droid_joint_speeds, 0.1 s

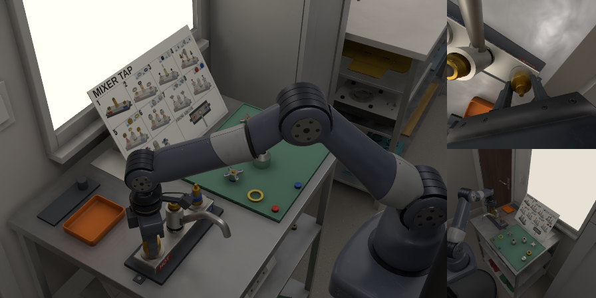R joints -42 55 54 0 71 165, 499 397 926, 0 0 -100, -84 55 0, 39. Torso joints 496. Base. Camera -145 928 1917, 48 -59 -65, -77 -64 1

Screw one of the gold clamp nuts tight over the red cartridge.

[0.00, -0.03, 0.02, 0.00, 0.01, -0.18, 0.55, 0.000, 0.000, 0.000, 0.00]
